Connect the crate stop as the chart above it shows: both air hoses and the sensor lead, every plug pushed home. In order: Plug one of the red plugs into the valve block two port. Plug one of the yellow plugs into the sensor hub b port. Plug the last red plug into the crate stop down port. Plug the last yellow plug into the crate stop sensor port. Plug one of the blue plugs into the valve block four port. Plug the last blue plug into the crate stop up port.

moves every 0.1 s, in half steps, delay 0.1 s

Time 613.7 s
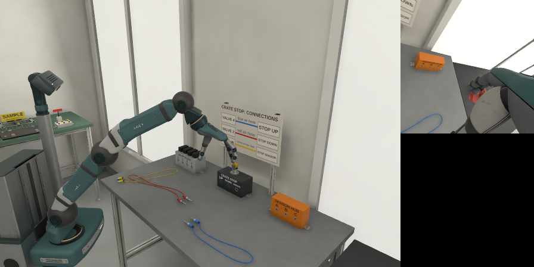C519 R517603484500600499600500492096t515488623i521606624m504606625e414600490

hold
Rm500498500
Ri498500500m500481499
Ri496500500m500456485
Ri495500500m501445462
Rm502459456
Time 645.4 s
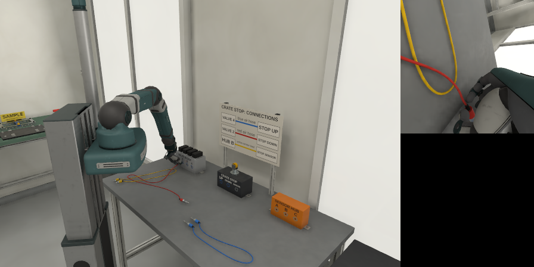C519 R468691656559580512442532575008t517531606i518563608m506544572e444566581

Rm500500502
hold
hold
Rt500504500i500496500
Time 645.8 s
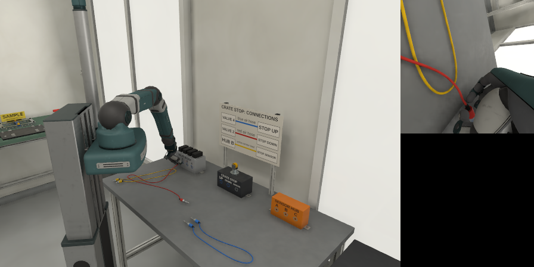C519 R468691656559580512442532575008t517531607i518563608m506543574e444566581

Rt500505500i500495500
Ri501495500
Ri501495500
Ri501495500
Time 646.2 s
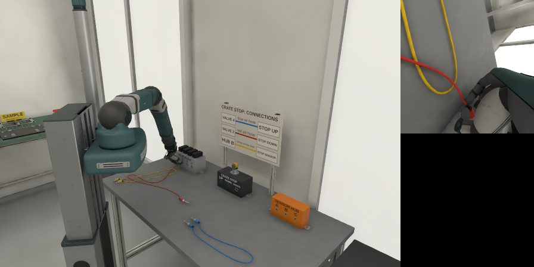C519 R468691656559580512442532575001t518535607i518559608m506543574e444566581

Rt500501500i500495500
Rt500497500i500494500
Rt500498499i500499499
Rt501506497i502494496m500500499
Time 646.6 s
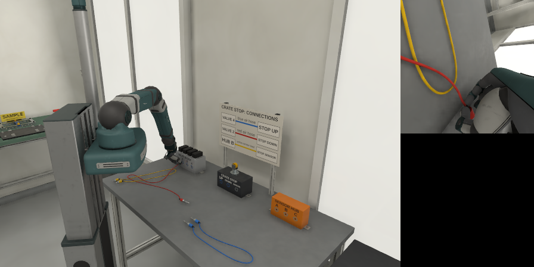C519 R467691656559580512442532575000t517534607i519554609m506543574e444566581

Rt502514493i503488491m500500497
Rt502517491i503484489
Rt502514492i503486490m500500497
Rt501509495i502490493m500500497
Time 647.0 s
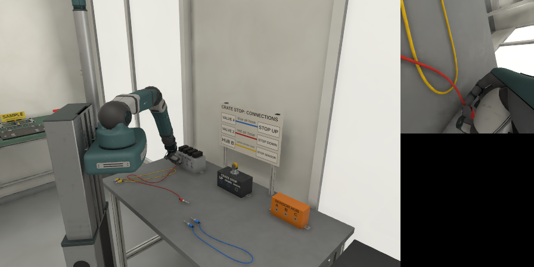C519 R468691656559580512442532575000t517538605i519553608m507543572e444566581

R502496504t501507497i501492496m500500497
R509496511m500500497
R513494515500502500500t501509496i502490494m500500497
R513492519t502511494i503488492m500500497
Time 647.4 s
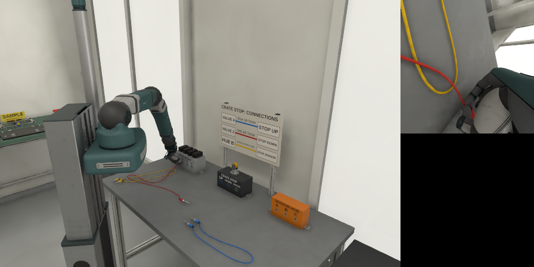C519 R468691656559580512442532575000t518537605i519553608m507544568e444567581

R513492519t502513493i503486491m500500497
R511492517t502515492i503485490m500500497
R509494509t502517491i503484489m500501498
R504494502t502518490i504483488m500501498
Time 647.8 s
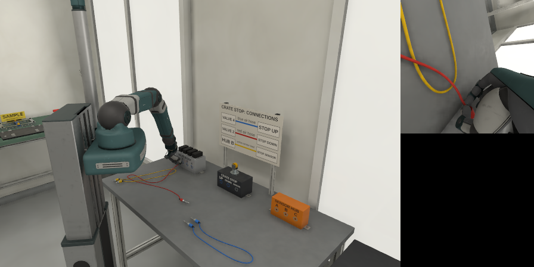C519 R468691657559580511442533575000t518537605i519553607m507544564e444567581

R502496500502500500500m500501499
R500496502
hold
hold
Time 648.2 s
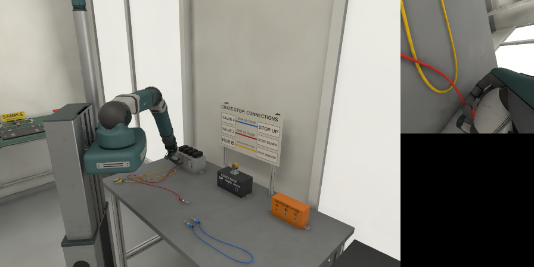C519 R468691656559580512442532575000t518538605i519553607m507545563e444566581

Rt502515491i503484489
R500496502t501507498i501494495m500499503
R498496500t500495500i499508499m500499507
R496494498t499488501i498515500m500499510
R487478493t499487502i498515500
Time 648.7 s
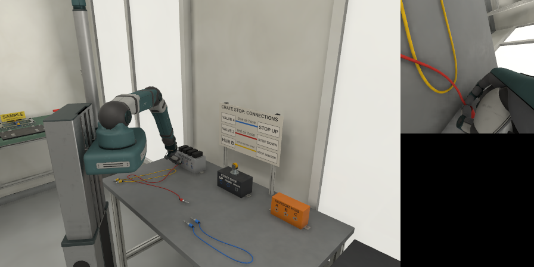C519 R468691656559580512442532575000t518537605i519557607m507544568e444566581

R475462484500500502500t500491502i499509501m499500505
R452462469505510510500i500502500
R431474457507522520500
R418488446510530529500t500500499
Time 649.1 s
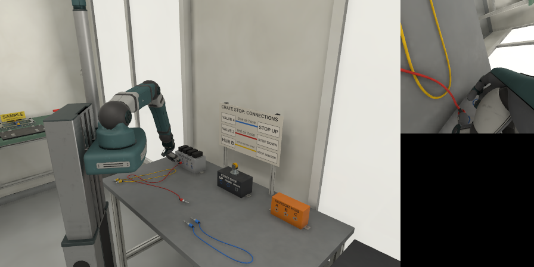C519 R460684652555582511444526579016t517526607i517569608m506543574e440554581

R412498442510536533500
R409502440511538537500
R407502439509536539500
R407500439509534539500
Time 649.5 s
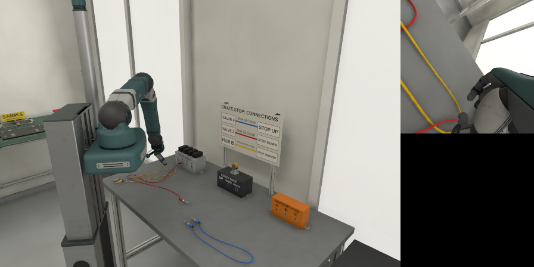C519 R440684639535593507463507593015t517526606i517568607m506543574e432548581

R409502440507534540500
R409504440505532540500
R412508442505530540500
R414512444505528540500
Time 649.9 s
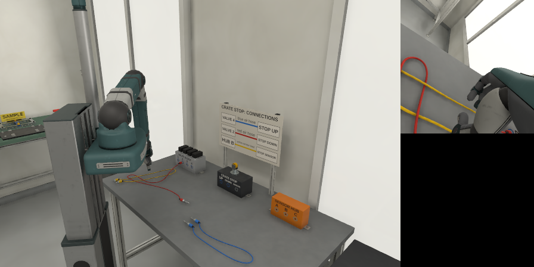C519 R420685627508599507487494599015t517526606i517568607m506543574e422547581

R418514446503524538500
R422518448501522536500
R426522449501520536500
R437522456500516530500
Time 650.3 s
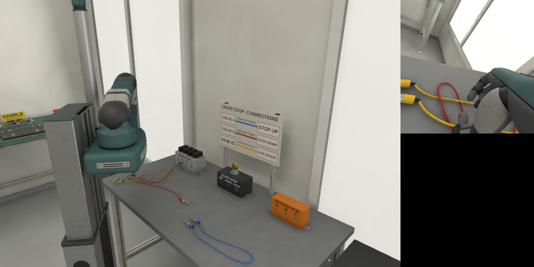C519 R402688616482598510507491599015t517526606i517568607m506543574e412552581

R450518468498512524500
R471510482499508514500
hold
R498500498
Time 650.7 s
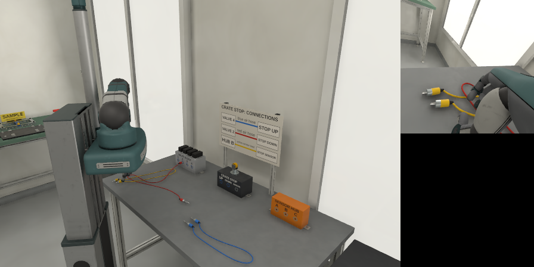C519 R393691610469594512516493598015t517526606i517568607m506543574e407556581

hold
R498500498500500500500
hold
hold
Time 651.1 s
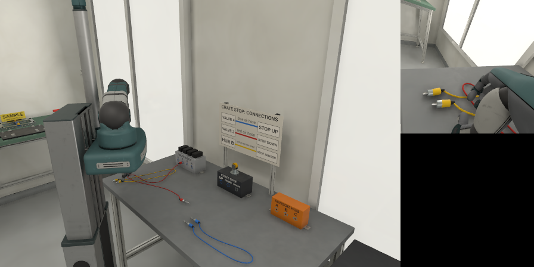C519 R393691610469594512516493598015t517526606i517568607m506543574e407556581

hold
hold
hold
hold
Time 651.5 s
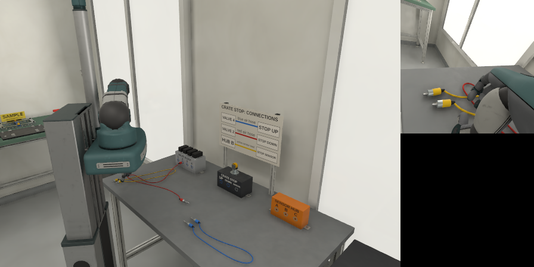C519 R393691610469594512516493598015t517526606i517568607m506543574e407556581

hold
hold
hold
hold
R480508505502496502500
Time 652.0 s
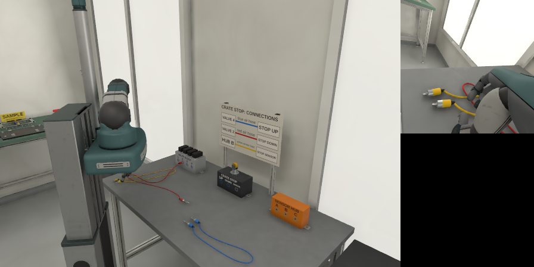C519 R393691610469594512516493598015t517526606i517568607m506543574e407556581

R461518511506494504500
R455528513508492503500
R463534511506494504500
R476532506504496502500
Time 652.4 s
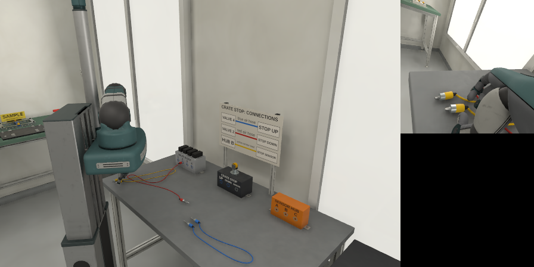C519 R384696613466593514511489599015t517526606i517568607m506543574e401564580

R490526503502498502500
R496516500
hold
Rt500500501
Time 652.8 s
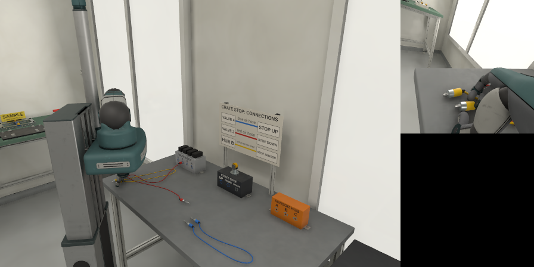C519 R383700613465593515511488599014t517526605i517568607m506543574e401568580

Rt500499502
hold
hold
Rt500498502
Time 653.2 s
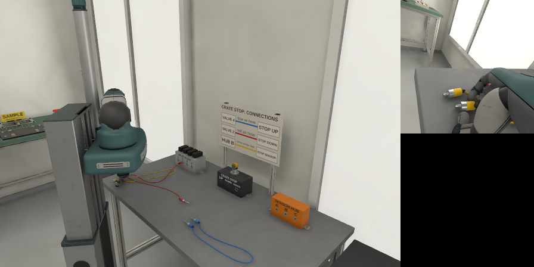C519 R383700613465593515511488599014t517527605i517568607m506543574e400567580

Rt500504501i500495500
hold
Rt501504501
Ri500495500
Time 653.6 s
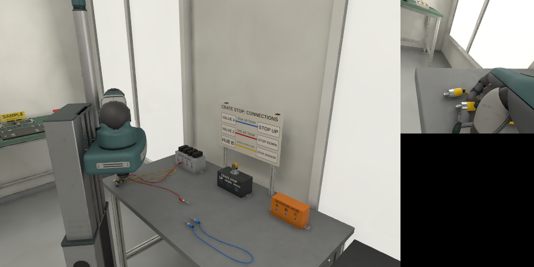C519 R383700613465593515511488599009t518530606i518564608m506543574e400567580

Ri501495500
Rt500502501i501495500
Rt500503501i501495500
Rt499501500i500497499
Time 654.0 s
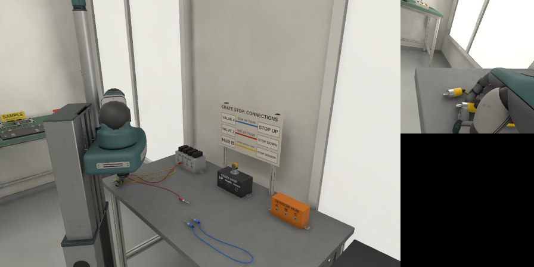C519 R383700613465593515511488599005t518532606i518560608m506543574e400568580

Rt500505498i501494497m500500497
Rt500509496i501490495
R500494500m501500497
R500474500t500509496m501500497
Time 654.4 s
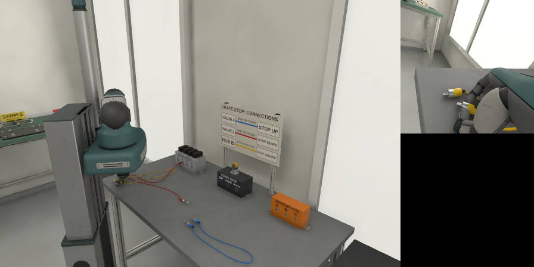C519 R383700613465593515511488599003t519533606i518557607m506543571e400568580

R500452502t500507497i501494497m500500497
R502432500t500504498i501496498m500500497
R502432498m500500497
R500462498t500504498m500500497
